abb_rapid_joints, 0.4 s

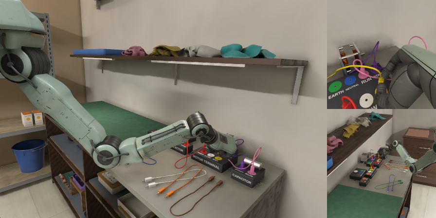R joints 42 35 81 26 -73 18, 713 -380 68, 42 40 -82, 70 -71 2, 0, tips 22 43 128, 24 69 131, 8 54 75, -13 52 67. Torso joints 501. Base. Camera -25 -810 468, 65 72 -25, 75 -66 3
MoveAbsJ [42.0,35.5,80.6,26.3,-73.1,17.7], vmax, fine, tool0;
g_MoveTo 0.0;
Set_thumb [22.0,42.6,128.1];
Set_index [24.3,68.7,131.2];
Set_middle [8.5,54.0,75.1];
Set_ring [-13.5,51.7,67.0];
Set_torso [500.6];
Set_base [0.0,0.0,0.0];

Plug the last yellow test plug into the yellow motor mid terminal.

MoveAbsJ [41.9,35.0,80.2,26.2,-72.2,17.4], vmax, fine, tool0;
g_MoveTo 0.4;
Set_thumb [22.6,49.4,125.3];
Set_index [25.4,61.3,126.9];
Set_middle [8.5,54.0,75.0];
